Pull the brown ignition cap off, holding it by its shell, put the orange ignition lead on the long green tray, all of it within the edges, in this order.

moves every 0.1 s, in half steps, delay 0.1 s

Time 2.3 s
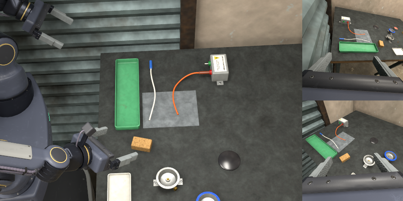C555 R470791420562556555569492428110e372711377 L424795523582553480485486402110e330716493

hold
R506502514499500502500
R516504536499502504500
R531510562498508508500
R543514584497516510493
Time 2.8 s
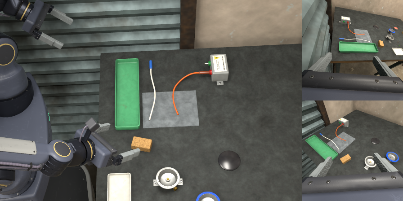C555 R473792427562558553568494427110e378710376 L424795523582553480485486402110e330716493

R546518596497520510500
R548518602500522508484
R546518602500522508500
R546520602500522508482
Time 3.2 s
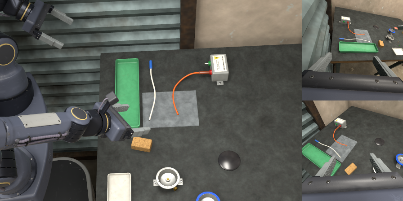C555 R483796447565563542557497418087e402710380 L424795523582553480485486402110e330716493

R543522599498522506500
R545524599499522504482
R546524597501522502500
R548528598502522501482
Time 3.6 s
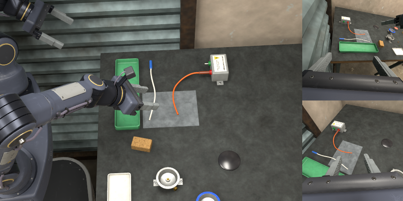C555 R493801468568566532543499410055e425714394 L424795523582553480485486402110e330716493

R548530596501522498500e577538605
R548532596501524496484
R551534593502524494500
R552538589502524492500
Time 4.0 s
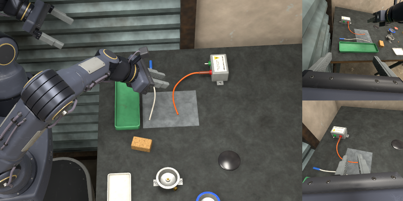C555 R505809490574565519526499403025e439723416 L424795523582553480485486402110e330716493

R557542586503524490500
R559546581503522489500
R563552574503522489500
R566556564503524489500
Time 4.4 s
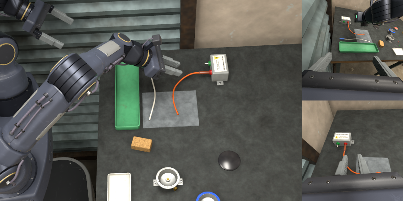C555 R516818504579560509511499401025e447739438 L424795523582553480485486402110e330716493

R566558551503518490500
R564558536500510492500
R553546518
R541536508501500496500
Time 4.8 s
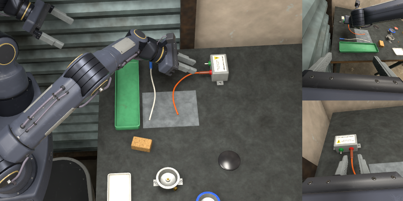C555 R528830513582557501502499400025e451757451 L424795523582553480485486402110e330716493

R525518501
R511508499
hold
hold
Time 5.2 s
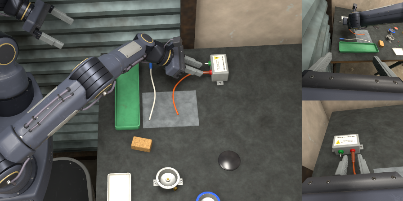C555 R531833513583556502502500400025e452761452 L424795523582553480485486402110e330716493

hold
hold
R499496496
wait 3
R509508498
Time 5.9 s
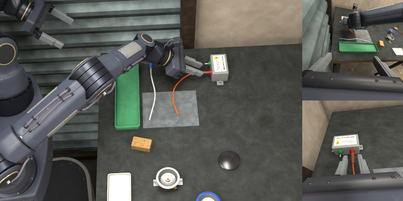C555 R531833513583556502502500400025e452760452 L424795523582553480485486402110e330716493

R518518497
R520522496
R515514498
hold
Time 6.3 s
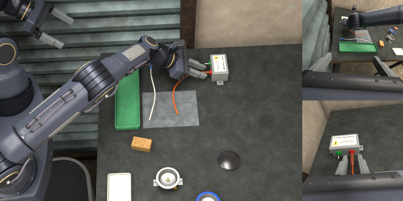C555 R535837513583556502502500400025e453765452 L424795523582553480485486402110e330716493

R501500498
hold
R499498498500500500474
hold
hold
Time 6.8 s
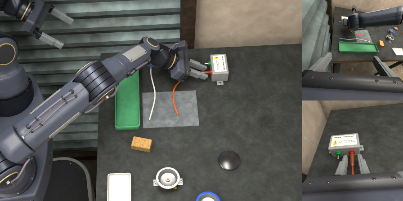C555 R535837513583556502502500400024e453765452 L424795523582553480485486402110e330716493

hold
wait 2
R497498497
R493498496
R485498495
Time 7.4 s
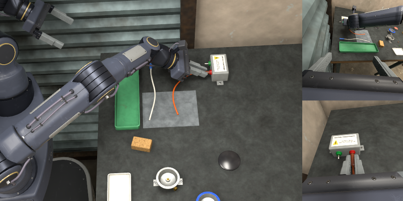C555 R535837513583556502503500400009e453765452 L424795523582553480485486402110e330716493

R476498495
R464498495
R457498495
R464498495
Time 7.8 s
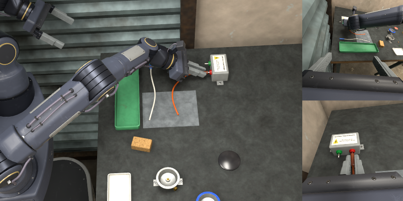C555 R530837513583555502503500400009e452762452 L424795523582553480485486402110e330716492

hold
R496500499
hold
hold
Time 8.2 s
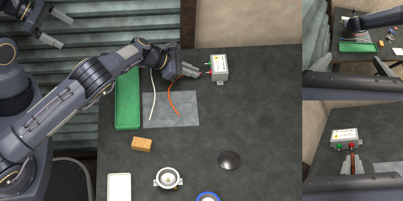C555 R528837513583556502502500400009e452761452 L424795523582553480485486402110e330716493

hold
R492472498
R487444496
R480412496
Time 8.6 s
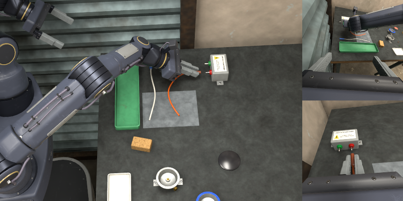C555 R527830513583556502503500400009e451757451 L424795523582553480485486402110e330716493

R475396494500496500500
R472386496500486500500
R470384495500474500500
R463394491499466502500
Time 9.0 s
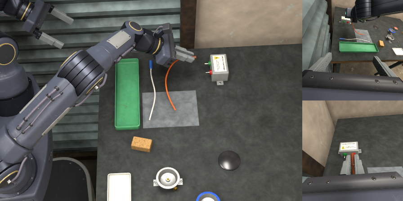C555 R521807512582556512515500401009e447742442 L424795523582553480485486402110e330716493

R452400487499462502500
R436416483499462502500
R425436479499462502500
R416458474499460504500
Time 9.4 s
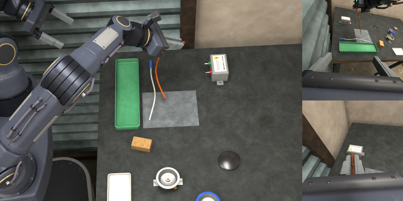C555 R510793509576556531538500407009e441727424 L424795523582553480485486402110e331716493

R405474469499460504500
R397490467499460504500
R391500465499462504500
R399506467499468502500
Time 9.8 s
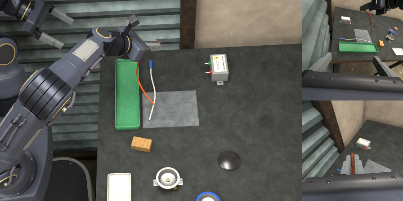C555 R490789503564558550562500422009e433718407 L424795523582553480485486402110e331716493

R407506470499476502500
R430504477499486502500
R452502485
R475504492
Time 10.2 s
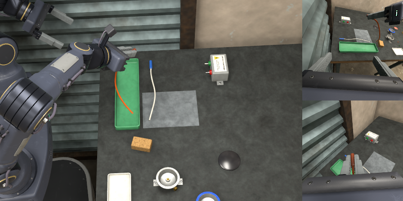C555 R474790498557559557571500429009e426714400 L424795523582553480485486402110e330716493

hold
hold
hold
hold
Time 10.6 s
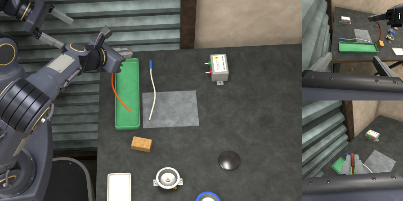C555 R474790498557559557571500429009e426714400 L424795523582553480485486402110e330716493

R499498498
hold
hold
hold
hold
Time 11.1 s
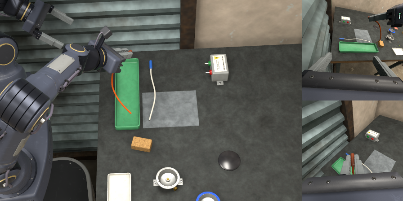C555 R474790498557559557571500429009e425714400 L424795523582553480485486402110e330716493

hold
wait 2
R499520504
R498544512500498500500
R498572527498490499500
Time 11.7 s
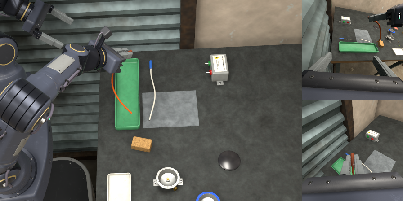C555 R474793498557559557571500429009e429716402 L424795523582553480485486402110e330716493

R495584538498478501500
R491584550498468501500
R488576555498464501500
R485572556498462501500
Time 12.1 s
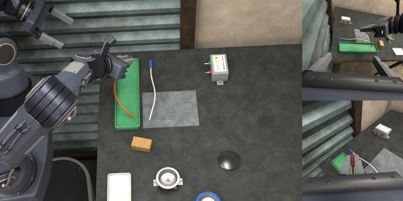C555 R472811509544561566583499445009e444726409 L424795523582553480485486402110e330716493

R487576557498462501500
R491578550496470501500
R494582542496476501500
R496574528
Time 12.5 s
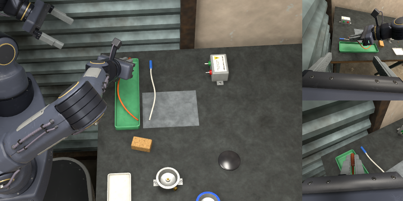C555 R471826518530563572593499463009e455741417 L424795523582553480485486402110e330716493

R498562514
R499542504
R498526499
R498512499
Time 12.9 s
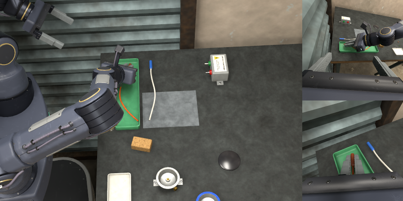C555 R470838521527563573594499466009e462751418 L424795523582553480485486402110e330716493

hold
hold
hold
R499498498500498500512
hold
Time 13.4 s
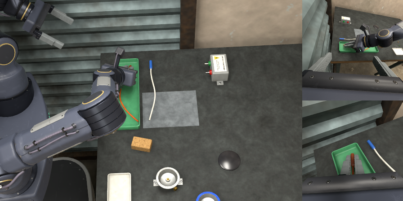C555 R470839521526563573594499467009e462752419 L424795523582553480485486402110e330716493

hold
hold
hold
hold
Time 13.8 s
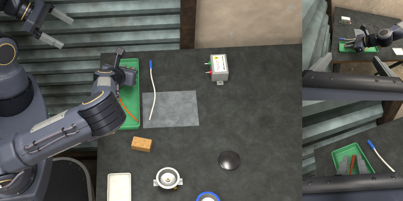C555 R470839521526563573594499467021e462752418 L424795523582553480485486402110e330716493

R496486499
R497462497
R496434493500500500520
R493408483
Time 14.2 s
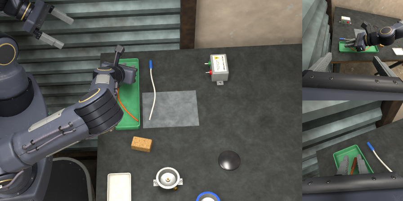C555 R470832521526563573594499467021e458745418 L424795523582553480485486402110e330716493

R489404474500500500540
R486412464
R486436462500500500540
R488454465500500500527
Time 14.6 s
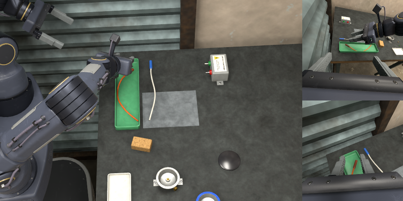C555 R468814514526563573594499467053e444727412 L424795523582553480485486402110e330716493

R492476477
R495488490
hold
hold
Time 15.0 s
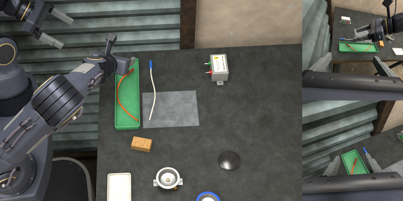C555 R467811511526563573594499467066e441724409 L424795523582553480485486402110e330716493

hold
hold
hold
hold
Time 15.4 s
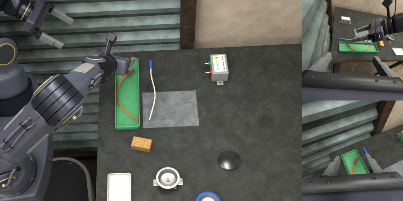C555 R467811512526563573594499467066e441724410 L424795523582553480485486402110e330716493

R498500499
hold
hold
hold
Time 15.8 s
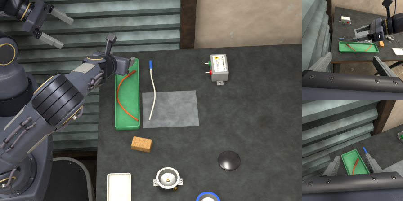C555 R467811512526563573594499467066e441724410 L424795523582553480485486402110e330716493

hold
hold
hold
hold
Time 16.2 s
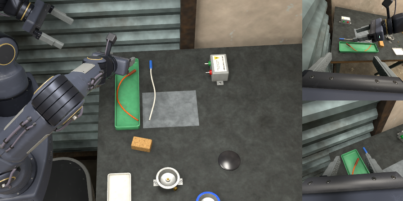C555 R467811512526563573594499467066e441724410 L424795523582553480485486402110e330716493

hold
hold
hold
hold
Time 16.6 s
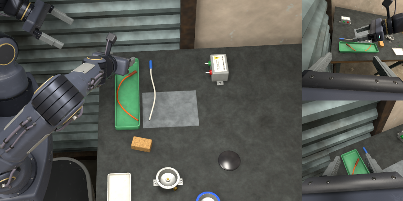C555 R467811512526563573594499467066e441724410 L424795523582553480485486402110e330716493

hold
hold
hold
hold
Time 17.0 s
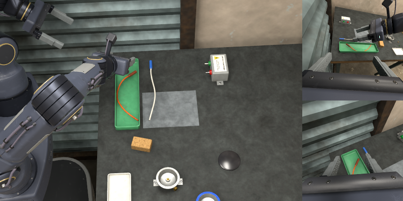C555 R467811512526563573594499467066e441724410 L424795523582553480485486402110e330716493

hold
hold
hold
hold
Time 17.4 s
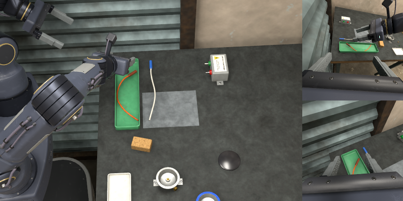C555 R467811512526563573594499467066e441724410 L424795523582553480485486402110e330716493

hold
hold
hold
hold
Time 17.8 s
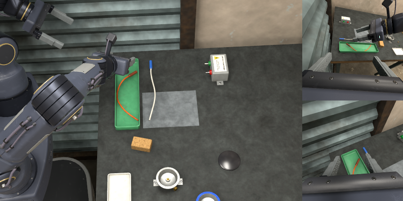C555 R467811512526563573594499467066e441724410 L424795523582553480485486402110e330716493

hold
hold
hold
hold
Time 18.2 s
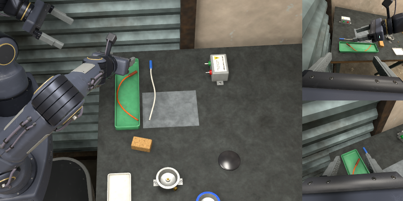C555 R467811512526563573594499467066e441724410 L424795523582553480485486402110e330716493

hold
hold
hold
hold
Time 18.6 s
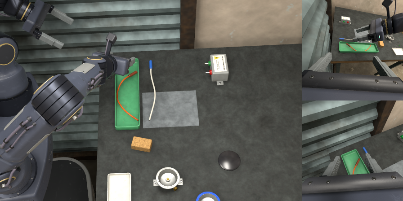C555 R467811512526563573594499467066e441724410 L424795523582553480485486402110e330716493

hold
hold
hold
hold
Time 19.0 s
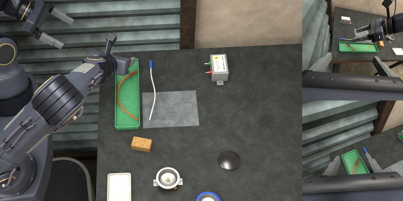C555 R467811512526563573594499467066e441724410 L424795523582553480485486402110e330716493

hold
hold
hold
hold
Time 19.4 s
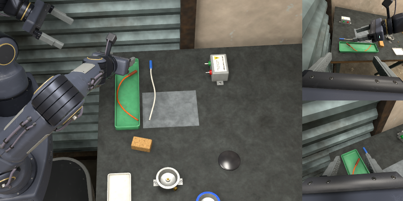C555 R467811512526563573594499467066e441724410 L424795523582553480485486402110e330716493

hold
hold
hold
hold
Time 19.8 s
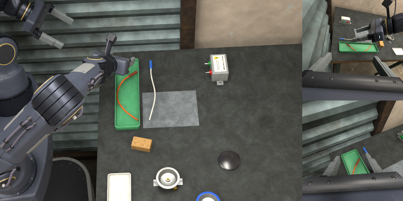C555 R467811512526563573594499467066e441724410 L424795523582553480485486402110e330716493

hold
hold
hold
hold
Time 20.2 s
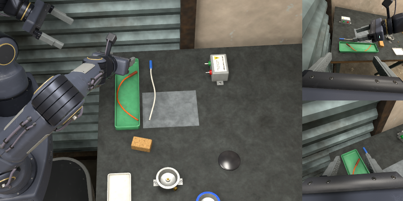C555 R467811512526563573594499467066e441724410 L424795523582553480485486402110e330716493

hold
hold
hold
hold
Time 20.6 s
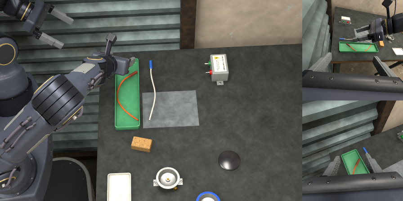C555 R467811512526563573594499467066e441724410 L424795523582553480485486402110e330716493

done
